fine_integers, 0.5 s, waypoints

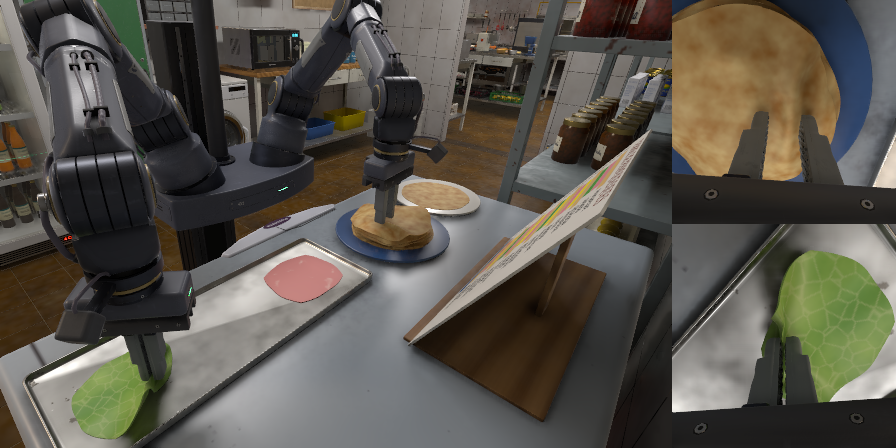R 560 -477 32, 0 0 -100, -64 -77 0, 3. L 553 -1 63, 0 1 -100, 7 -100 -1, 23. Base. Camera 920 -577 402, -57 67 -48, 75 66 4
56009,-47713,3245,-29570,10605,-19,273,55296,-107,6289,-31342,-1134,-22,2317,0,0,0

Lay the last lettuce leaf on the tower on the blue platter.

55957,-46510,13745,-29807,9874,-5,519,53353,8547,8084,-31308,2567,-33,2317,1,-7,-2
